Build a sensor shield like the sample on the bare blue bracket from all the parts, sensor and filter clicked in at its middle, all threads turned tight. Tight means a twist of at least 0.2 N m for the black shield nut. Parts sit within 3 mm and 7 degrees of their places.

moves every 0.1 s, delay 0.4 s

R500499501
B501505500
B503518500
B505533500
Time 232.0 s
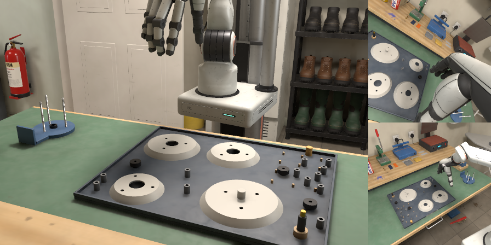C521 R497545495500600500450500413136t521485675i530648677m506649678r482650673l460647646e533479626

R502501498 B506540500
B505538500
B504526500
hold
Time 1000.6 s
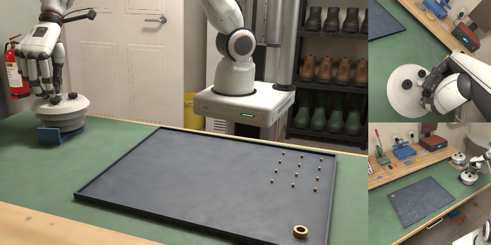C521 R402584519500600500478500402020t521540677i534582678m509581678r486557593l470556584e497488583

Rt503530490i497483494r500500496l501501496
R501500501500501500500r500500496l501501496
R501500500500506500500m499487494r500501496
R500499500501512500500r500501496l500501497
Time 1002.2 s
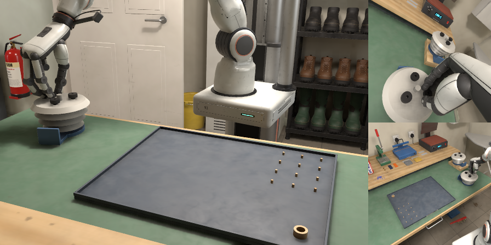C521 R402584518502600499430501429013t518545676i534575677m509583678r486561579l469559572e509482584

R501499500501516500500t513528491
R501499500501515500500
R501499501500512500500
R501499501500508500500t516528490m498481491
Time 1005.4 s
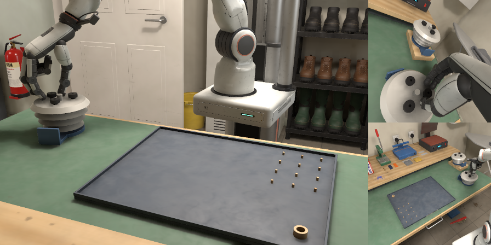C521 R402584518501600500416501446033t521539677i533594678m509594678r486557594l469556584e512481583

R500499501499476500500
R501499501499475500500
R501500502499477499500
R500500501500481499500
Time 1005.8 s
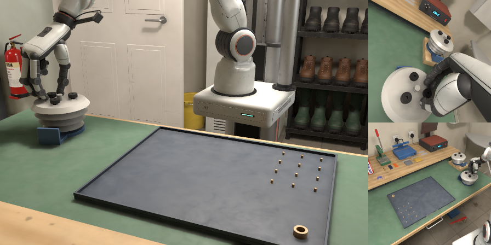C521 R402584519501600500438501422033t521539677i533594678m509594678r486557594l470556584e507483584

R500500501500487499500
R501499501499494499500
hold
hold
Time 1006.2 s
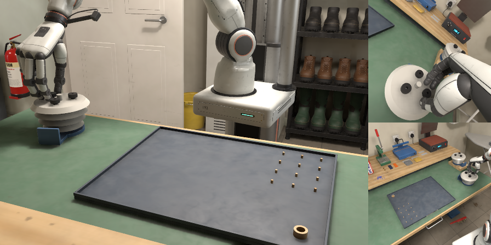C521 R402584519500600500469500405033t521539677i533594678m509594678r486557594l470556584e499487583

R501499500500500500500
Rt500504500i500495500m500495500
Rt500505500i500494500
Ri500494500m500495500
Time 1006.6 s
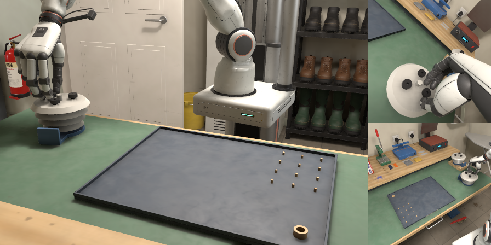C521 R402584519501600500477500403033t521539677i533594678m509594678r486557594l470556584e497488583

Rt500504500i500494500m500495500
Rt500499500i500494500m500495500
Ri500494500m500495500
Ri500494500m500495500
Ri500499500m500495500
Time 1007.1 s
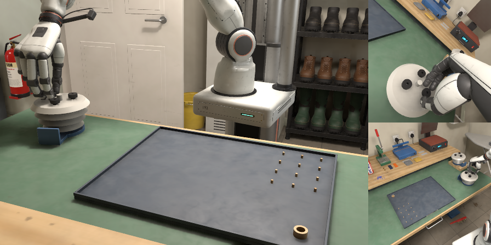C521 R402584519501600500477500403024t521543677i533587678m509588678r486557594l470556584e497488583

Ri500500499m500495500
Rt500504499i499496499m500498499
Rt501514497i499490498m500495497r500501497l500500498
Rt502522494i498487496m499491495r500500496l500500496
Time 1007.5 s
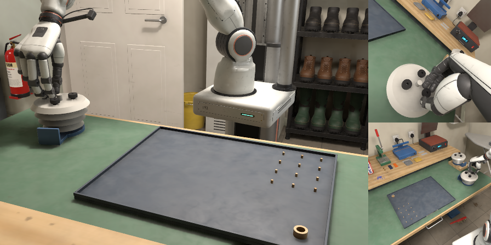C521 R402584519501600500477500403019t521541677i534582679m509582678r486557594l470556584e497488583

Rt502523493i498487495m499490495r500500496l501500496
Rt502521494r500500496l501501496
Rt503520494i497489496r500500496l501501496
Rr500500496
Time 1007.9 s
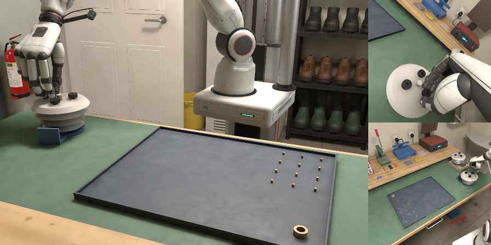C521 R402584519501600500477500403016t521543676i534580679m509580678r486557592l470556583e497488583

Rr499501496l500501497
R501499501500502500500t503524492i497487495m500489495r499501496l500501497
R501499501500508500500t504527491i497485494m499487494r500501496l500501497
R500499500500513500500t504529490i496485494r500501497l500501497
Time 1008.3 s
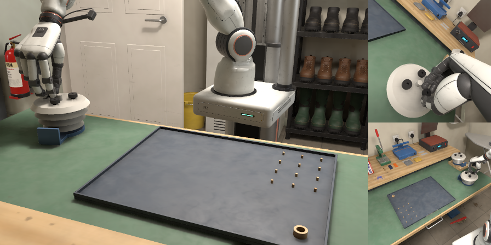C521 R402584519501600500477500403014t521544676i534579678m509580678r486557587l470557578e497488583

R501499500500515500500t505527491r500502497
R500499501500516501500l500501498
R500499501500516501500t508529490m500486493r499502499
R501499501500515501500t510529490r499502499
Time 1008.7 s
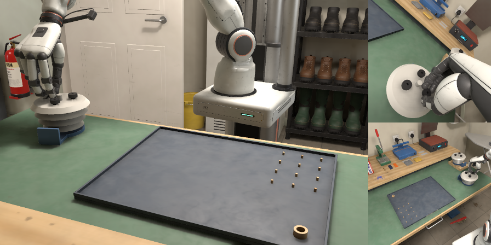C521 R402584519501600500470500405013t520545676i535579678m508580678r486558582l470558574e500487584

R501499501501515500500
R500499501501514500500
R500499501500510501500t513528491m499483492
R501499501500507501500
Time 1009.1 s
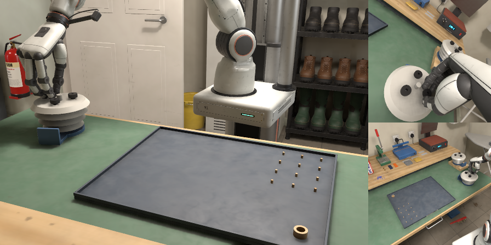C521 R402584519501600499449500414014t516545676i534578678m509582678r486560580l469559572e505484584

R501499501500506500500t515529491
R501499501500505500500
R501499501500505500500
R501499501500506500500t516530490
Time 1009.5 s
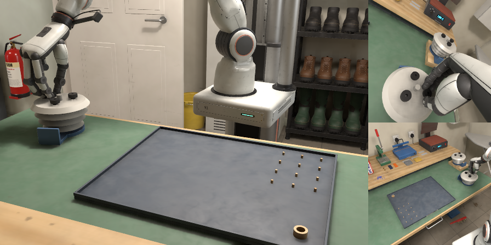C521 R402584519501600499435500424014t515544676i534578678m510583678r486561579l469559572e508482584

R501499501500506500500
R501499502501506500500
R501499502501506500500t506528490m498482491
R501499501500505500500
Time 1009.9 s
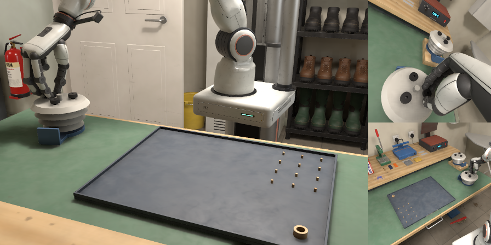C521 R402584519501600498430500429014t516544676i533578678m510583678r486561579l469559572e510482584

R501499501500505500500
R501499501500508500500
R501499502500512500500
R501499501500513500500i498490496m498481491
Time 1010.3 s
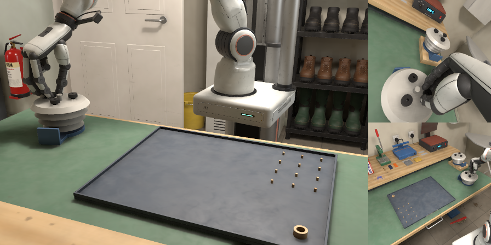C521 R402584518501600499425500434013t523545676i533576677m510583678r486561579l469559572e511481584

R500499501500510500500
R500499501500507500500
R501499501500506500500
R501499500501505500500
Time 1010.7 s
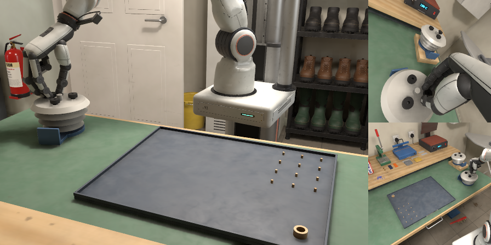C521 R402584518501600498417500444013t521545676i533576677m510584678r486561579l469559572e513480583

R500499500500505500500
R500498501500505500500
hold
Rt500523492m499480491
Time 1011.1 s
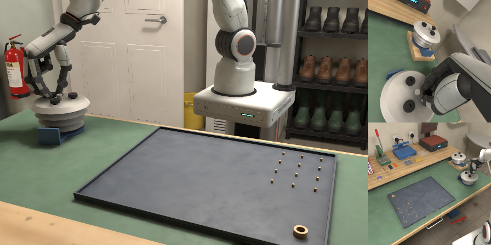C521 R402584518501600498412499453013t520545676i533575677m508583678r486561579l469559572e514480583

hold
Rt498522492
R501498502500503500500
R501499502500510500500t497523492i498493497
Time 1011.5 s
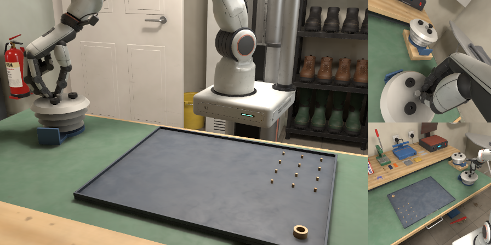C521 R402584518500600498410500457008t528549675i533574677m508583678r486561579l469559572e514480583

R501499501500516500500
R501499501500517500500t497523492m500480490
R501499502500517500500
R501499502500518500500t499524491i499496498m500479489
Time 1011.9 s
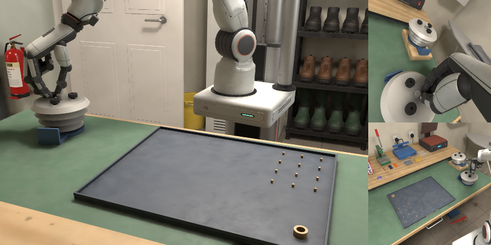C521 R402584518500600498407499463008t527549675i533573676m507583678r486561579l469559572e515480582

R501500501500516500500
R501500500
Ri500499500
hold
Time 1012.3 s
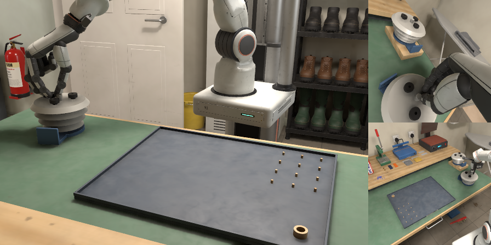C521 R402584518499600497401499488009t522548676i532572676m508585679r486561579l469559572e515480580

hold
Rt502515496m500486494
R501499501t500503499i500500499m500497499
Rt500499500i500501500m500501500
Rt500498500i500502500
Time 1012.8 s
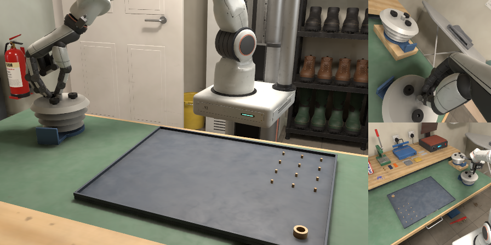C521 R402584518499600498400499494010t520547676i532571675m509586679r486561579l469559572e515480579

Rt500498500i500503500m500502500
R501499501500501500500t500497500i500503500m500502500
Rt501491500i501511501m500507499r500499502l501498503
Rt502488501i501515502m500509499r500499505l500498505
Rt503488501i501520502m500506499r500498505l501496506
Rt504491502i501513502m500501500r500498509l501498507
Ri500505501r500499506l501500505
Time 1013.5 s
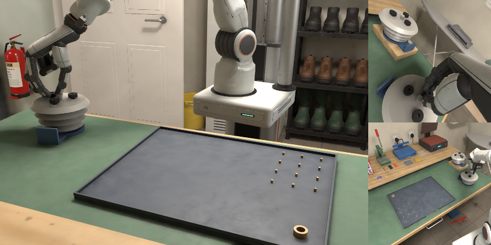C521 R402584518499600498400499495016t519545675i532576675m508589679r486560580l469559572e515480579

Rt504497501r500501505l501500505
R501499500500498500500t503501500r500500503
R501499500500491500500t503502500l500500502
R501499501500485500500t503503500r500499502l500500502
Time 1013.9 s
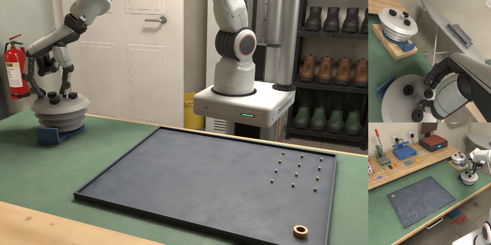C521 R402584518499600498400499495042t521532677i534595678m508595678r486558589l469556581e515480579

R500499501500482500500t502503500r500499502
R500499502500481500500t500503500
R500499502500481500500t499503500
R500499502500481500500t498503500
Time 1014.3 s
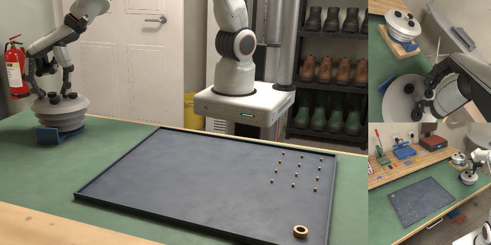C521 R402584518500600498401499483040t523533677i533594678m508594678r486558592l469556584e515480581

R500499502500482500500
R500499502500481500500t498501499
R500499502499480500500
R500499502499480500500t499500500
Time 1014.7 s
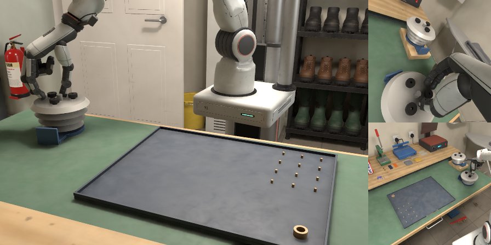C521 R402584518500600500410500456036t524537677i533593678m508594678r486557594l469555585e514480583

R500499502500477500500t499501500
R501500501500474499500t500502500
R500499501499474499500
R500499502499474499500t500501500
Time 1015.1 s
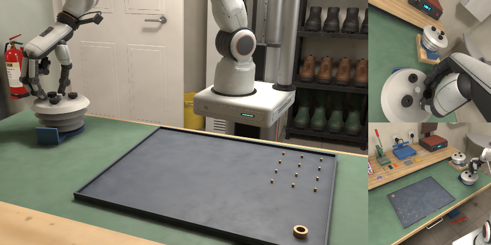C521 R402584519500600500427500431035t522538676i533593678m508594678r486557594l469555585e511481584

R501499502500478499500
R501500501500482499500
R501500501499490499500
hold
